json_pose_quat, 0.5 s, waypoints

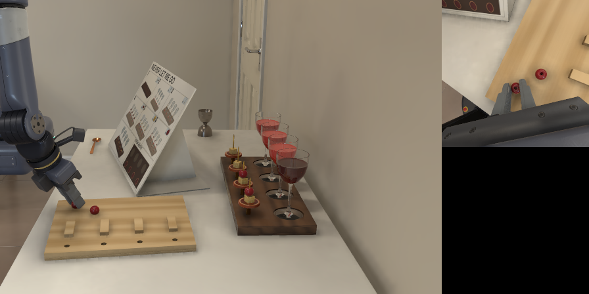R 281 -209 858, 35 35 -87, 71 -70 0, 18. Base. Camera 500 -1331 1348, 9 95 -31, 100 -8 3
{"arm": {"position": [0.281, -0.209, 0.858], "rotation": [0.098, -0.892, -0.372, -0.236], "gripper": 0.018}, "base": [0.000, 0.000, 0.000]}

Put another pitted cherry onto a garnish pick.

{"arm": {"position": [0.353, -0.237, 0.910], "rotation": [0.100, -0.885, -0.388, -0.236], "gripper": 0.012}}
